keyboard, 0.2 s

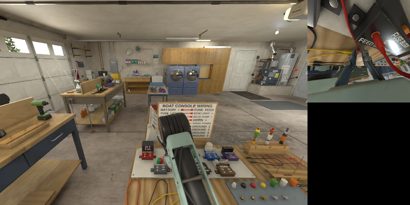R 196 657 442, 48 76 -43, 67 1 74, 19. Base. Camera 684, 0 34 94, 100 0 0

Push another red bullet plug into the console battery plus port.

> d1 f3
